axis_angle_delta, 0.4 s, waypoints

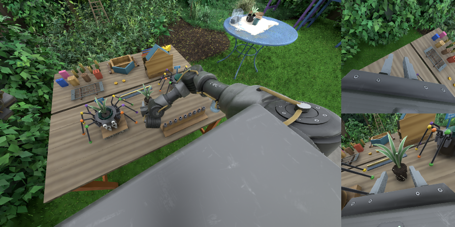R 597 -153 112, 91 -24 -34, -26 -97 0, 60. L 618 384 367, 53 49 -69, 68 -73 0, 28. Base. Camera 110 -36 717, 46 -28 -84, -51 -86 0

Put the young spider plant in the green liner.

right position: 0.4 -0.1 -0.1; rotation: -0.32 0.66 0.67 0.3; gripper: 5.4
left position: 0.0 0.0 0.0
base: 0.0 0.0 0.0
